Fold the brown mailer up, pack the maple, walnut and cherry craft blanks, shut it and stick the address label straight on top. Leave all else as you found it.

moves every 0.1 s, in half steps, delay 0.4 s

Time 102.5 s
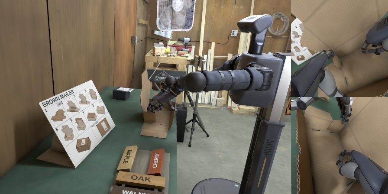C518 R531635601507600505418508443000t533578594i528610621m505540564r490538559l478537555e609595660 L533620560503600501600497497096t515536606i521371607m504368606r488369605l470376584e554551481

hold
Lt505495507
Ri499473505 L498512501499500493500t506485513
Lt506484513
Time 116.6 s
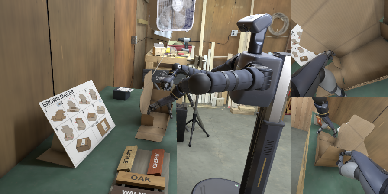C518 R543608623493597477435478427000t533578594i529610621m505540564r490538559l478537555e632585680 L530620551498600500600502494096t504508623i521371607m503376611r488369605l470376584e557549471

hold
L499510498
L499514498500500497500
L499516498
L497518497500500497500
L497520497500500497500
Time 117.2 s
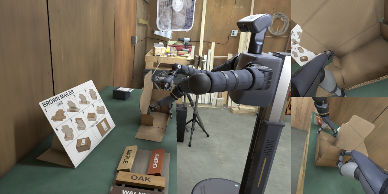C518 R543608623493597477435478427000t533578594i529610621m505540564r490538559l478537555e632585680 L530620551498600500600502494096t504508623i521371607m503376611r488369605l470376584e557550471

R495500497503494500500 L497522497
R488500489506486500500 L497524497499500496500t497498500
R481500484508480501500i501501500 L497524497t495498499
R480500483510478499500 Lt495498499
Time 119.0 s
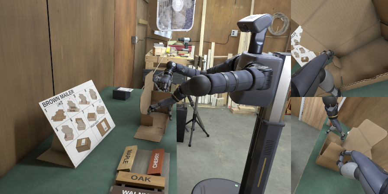C518 R539607618496599486454486412000t533578594i529610621m505540564r490538559l478537555e619584675 L530622551492600501599508494096t487506618i521371607m503374609r488369605l470376584e557552472

Ri499503499
L497516497
hold
Ri500502499
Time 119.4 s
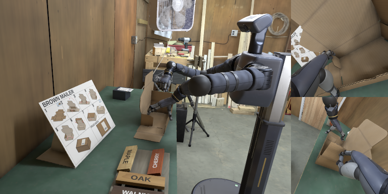C518 R539607618496599486454486412000t533578594i529610621m505540564r490538559l478537555e619584675 L530622551492600501599508494096t490507619i521371607m502374609r488369605l470376584e557552472

hold
R496502498
R495504497
R491506489504496499500 L497518497501500492500
R489508481507492499500
R488510476509490498500i501501500 L497520497500500494500
R488512476509490498500
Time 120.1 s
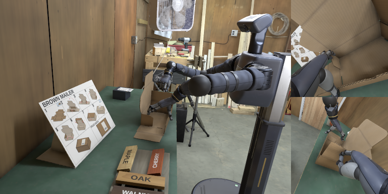C518 R539607618496599486454486412000t533578594i528610621m505540564r490538559l478537555e619585675 L530622551493600501600508494096t490507618i521371607m501374609r487369605l470376584e557552472

R490518479507492499500 L497520497500500494500
R493520482507496499500i502500500
R495524488
R495524494
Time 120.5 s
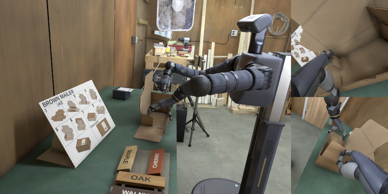C518 R537609615497600491459490409000t533578594i528611621m505540564r490538559l478537555e614584672 L530623551491600501599510494096t490508618i521371607m501374609r487369605l470376584e557552472

R496518498
Ri501497501
hold
Ri500496502
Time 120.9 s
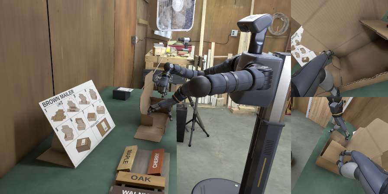C518 R536612612498600494462493408000t533578594i529612621m505540564r490538559l478537555e613586670 L530623551489599502599511494096t490508618i521371607m501374609r487369605l470376584e557553472

Lt492511493
Ri500496502 Lt490511493
Ri500497501
hold
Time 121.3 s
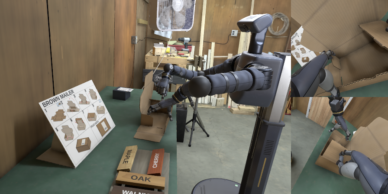C518 R536613612498600494462493408000t533578594i530612620m505540564r490538559l478537555e613586670 L530623551489599502599511494096t490508618i521371607m501374609r487369605l470376584e557553472

L497518497
Ri500496501
hold
Ri499495501
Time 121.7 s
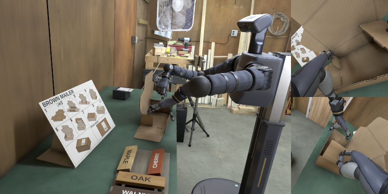C518 R536613612498600493462493408000t533578594i529611621m505540564r490538559l478537555e613586670 L530623551489599502599511494096t480516612i521371607m501374609r487369605l470376584e557553472

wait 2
Ri500501500
Rt499494509i499500501m500499505r500499500
Rt496470526i496498502m500501526r500495511l501498504
Rt491441532i495494504m499526553r499507542l501498525
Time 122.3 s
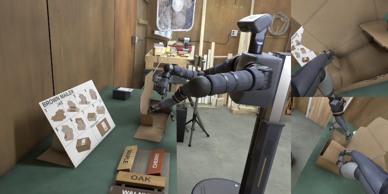C518 R536613612498600493462493408000t533578594i529609621m505540564r490538559l478537555e613586670 L530623551489599502599511494096t480517612i521371607m501374609r487369605l470376584e557553472

R496506501t487430522i496496502m499559554r497547561l498520549
Rt486443506i496497501m499557534r499565549l493559545
Rt490462496m500537509r498561520l493567522
Ri496501500m500519500l497544500
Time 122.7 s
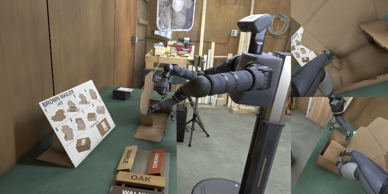C518 R536613612498600494462493408000t531562611i528609622m505538580r490534566l479536557e613586670 L530623551489599502599511494096t480518611i521371607m501374608r487369605l470376584e557553472

Ri496502499r499514498l499518494
Rt499496499i496502499m500508500r500505499l500507496
Rm499508499
Rt500504501i499498501m499501500r500499500l500501499
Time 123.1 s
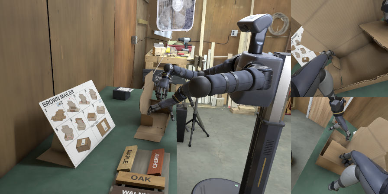C518 R536613612498600493462493408092t516494625i524604625m504597626r488599623l472594607e613586670 L530623551489599502599511494096t480518611i521371607m501374608r487369605l470376584e557553472

R495506491500496500500t500516501i501486501m499491499r500490500l500494504
R493508480496490501500t500513501i501484501m499489500r500488500l500492505
R492510478494488502500t500513500m500489500r500489500
R491510484494490502500t500512500i501488500m500488500r500489500l501493503
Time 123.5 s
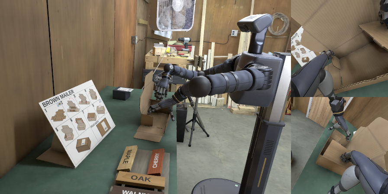C518 R537613612498600494462493408096t515487623i520606624m505601626r487607622l472604602e613586670 L530623551489599502599511494096t480518611i521371607m501374608r487369605l470376584e557553472

R492510488493492501500t500508501i501497501m500498500r500490500l501490503
R492512488493494501500t501519499i501490500m500494499r500490500l500490502
R492512488494496500500t502529495i501485499m500492499l500494500
R493512485494496500500t502528494i501485498m500490499r500497500
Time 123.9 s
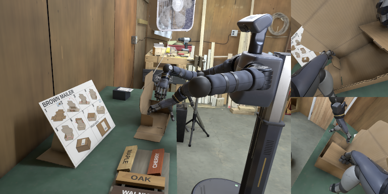C518 R535613608496599490468489406070t515504624i520589625m504589625r488594622l472595607e611587667 L530623551489599502599511494096t480518611i521371607m501374608r487369605l470376584e557553472

R494512487493498501500t499489501i501503501m500500501l499502499
R494512490494500502500t498478503i501510501m500504501l499502499
R494512490493500501500i501514501m500507501
R494512487493500501500i501511500
